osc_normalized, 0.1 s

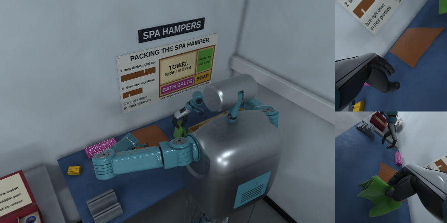R 471 -12 180, 1 -1 -100, 32 95 0, 6, tips 14 37 123, 21 58 125, 5 59 125. L 437 332 122, -1 0 -100, -99 15 1, 30, tips 15 -24 125, 21 -69 125, 4 -70 125. Base. Camera -557 628 1200, 70 -38 -60, -46 -89 2

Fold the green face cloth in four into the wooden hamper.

[0.038, -0.176, 0.033, 0.003, 0.011, -0.082, 1.00, 0.000, 0.000, 0.000, 0.000, 0.000, 0.000, 0.000, 0.000, 0.000, 0.000, 0.000, 0.000, 0.000, 0.000, 0.000, 0.37, 0.000, 0.000, 0.000, 0.000, 0.000, 0.000, 0.000, 0.000, 0.000, 0.000, 0.000, 0.000]
